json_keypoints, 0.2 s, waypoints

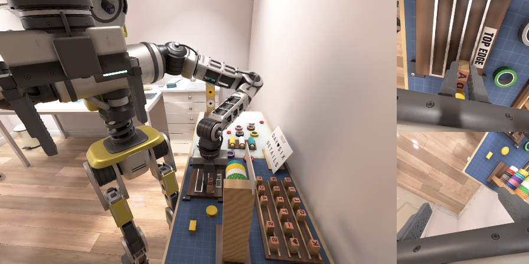R 387 -115 410, 0 0 -100, 0 100 0, 110. L 298 164 49, 0 0 -100, 71 70 0, 17. Base. Camera 650 -143 526, -69 52 -51, 63 78 -5
{"right": {"points": [386.7, -115.5, 530.2, 386.6, -180.4, 410.2, 386.7, -50.4, 410.3]}, "left": {"points": [298.4, 163.9, 169.5, 311.5, 176.8, 49.5, 285.3, 150.9, 49.5]}, "base": [0.0, 0.0, 0.000]}

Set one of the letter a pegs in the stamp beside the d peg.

{"right": {"points": [387.1, -115.4, 530.2, 386.9, -180.3, 410.2, 387.0, -50.3, 410.2]}, "left": {"points": [299.0, 164.3, 168.5, 317.5, 182.5, 48.5, 280.6, 146.1, 48.5]}, "base": [-0.1, -0.1, 0.000]}
